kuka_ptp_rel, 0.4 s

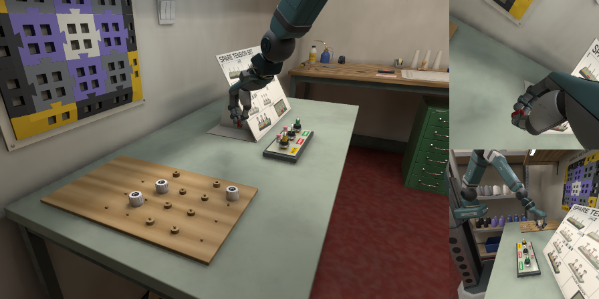R joints 36 38 106 -1 0, 546 -336 112, 0 0 -100, 81 -59 0, 5, tips 15 36 124, 24 56 125, 7 56 125. Torso joints 655. Base. Camera 316 395 375, 32 -85 -42, -93 -36 0

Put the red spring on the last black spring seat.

PTP_REL {A1 9.12, A2 -1.08, A3 2.12, A4 -1.19, A5 -0.02}
GRIP(0.0)
